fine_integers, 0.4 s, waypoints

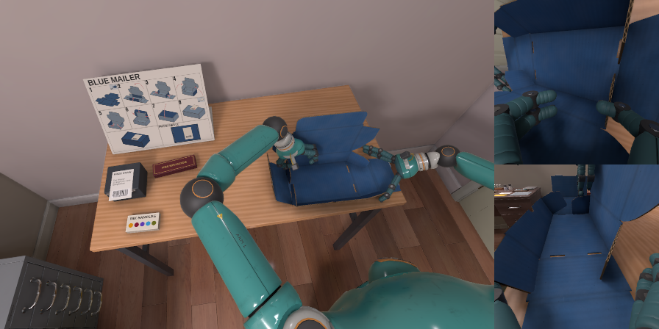R 508 -165 37, 12 89 -43, 99 -11 5, 126, tips 0 -102 125, 12 101 129, -12 99 132. L 561 76 86, -1 -44 -90, 3 90 -44, 52, tips 0 35 131, 12 -35 134, -12 -34 134. Base. Camera 103 294 880, 52 -3 -85, -14 -99 -5
50827,-16492,3678,-16159,-14936,-10721,12610,0,-10228,12530,1151,10113,12937,-1152,9885,13243,56139,7616,8551,478,30569,-7168,5237,0,3500,13135,1151,-3475,13390,-1152,-3420,13383,0,0,0

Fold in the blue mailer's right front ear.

56596,-15905,4349,-17829,-13525,-11642,12610,0,-10132,12580,1151,10175,12948,-1152,10318,12737,56185,7754,7319,586,30554,-7431,6297,0,4501,13535,1151,-3503,13396,-1152,-3418,13420,1,-21,-9
